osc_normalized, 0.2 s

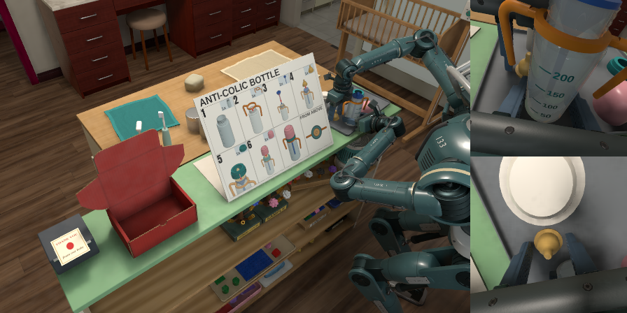R 497 -156 22, 0 0 -100, -27 -96 0, 47. L 435 -166 28, 83 -41 -39, -44 -90 1, 52. Base. Camera 210 1079 928, 38 -62 -69, -85 -53 0

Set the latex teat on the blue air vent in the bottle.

[0.000, 0.000, 0.000, 0.000, 0.000, 0.000, 0.51, 0.000, 0.000, 0.000, 0.000, 0.000, 0.000, 0.23, 0.000, 0.000, 0.000]
